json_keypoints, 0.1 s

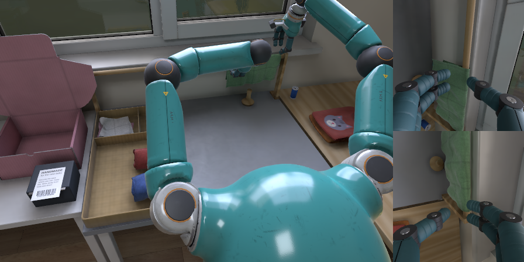R 702 -269 276, 41 -1 -91, 91 -2 41, 24, tips 0 -21 145, 12 20 146, -12 20 147. L 661 -71 249, 83 1 -55, 55 0 83, 24, tips 0 21 146, 12 -20 147, -12 -20 147. Base. Camera -226 253 721, 74 -15 -65, -20 -98 0
{"right": {"points": [652.7, -267.2, 385.7, 682.1, -268.6, 267.3, 722.2, -269.3, 285.5], "thumb": [0.0, -21.1, 145.3], "index": [11.5, 20.2, 146.5], "middle": [-11.5, 19.9, 146.6]}, "left": {"points": [561.2, -71.7, 314.9, 673.5, -70.8, 267.1, 648.9, -70.8, 230.1], "thumb": [0.0, 21.3, 145.8], "index": [11.5, -20.2, 146.7], "middle": [-11.5, -20.3, 146.8]}, "base": [0.0, 0.0, 0.000]}

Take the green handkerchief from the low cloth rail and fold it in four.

{"right": {"points": [665.8, -267.7, 381.3, 696.1, -270.2, 263.1, 736.3, -270.7, 281.7], "thumb": [0.0, -21.6, 145.1], "index": [11.5, 20.1, 146.2], "middle": [-11.5, 19.9, 146.3]}, "left": {"points": [577.5, -94.3, 303.4, 692.9, -93.4, 263.6, 670.9, -93.5, 224.8], "thumb": [0.0, 21.6, 145.4], "index": [11.5, -20.3, 146.7], "middle": [-11.5, -19.6, 146.7]}, "base": [0.0, 0.2, 0.000]}
